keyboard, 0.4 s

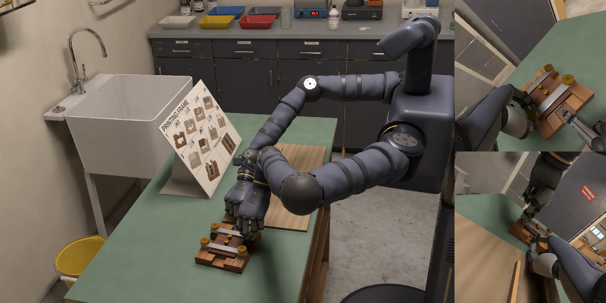R -36 973 1234, -13 94 -33, -36 -35 -86, 0, tips 33 78 94, 29 114 120, 5 40 64, -10 37 59, -22 38 54. L -8 911 1117, 0 100 1, 56 -1 83, 15, tips 16 -31 124, 24 -61 124, 5 -61 125, -10 -40 62, -21 -40 56. Base. Camera 966, -4 50 87, 100 8 0

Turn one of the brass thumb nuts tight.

R> index 0 -2 0 L> e47 x15 thumb -2 9 6 index 0 -4 2 middle 1 -4 3 ring 0 0 -3 little 0 -1 -3
